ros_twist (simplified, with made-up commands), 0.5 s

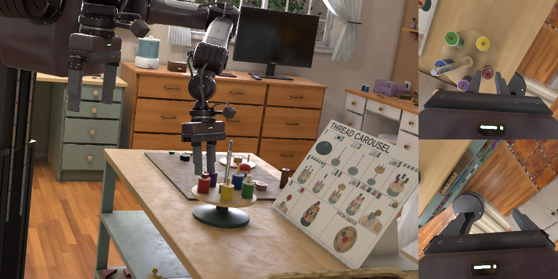R 366 -354 340, -1 0 -100, 0 -100 0, 110. L 461 82 130, 20 -10 -97, -47 -88 0, 31. Base. Camera 914 -1335 542, -30 93 -22, 94 33 13

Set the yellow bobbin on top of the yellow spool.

right_twist: {linear: {x: 0.000, y: 0.000, z: 0.000}, angular: {x: 0.00, y: 0.00, z: 0.00}}
right_gripper: {position: 0.110}
left_twist: {linear: {x: 0.015, y: 0.120, z: 0.055}, angular: {x: 0.03, y: 0.07, z: 0.00}}
left_gripper: {position: 0.038}
cmd_vel: {linear: {x: 0.000, y: 0.000}, angular: {z: 0.000}}
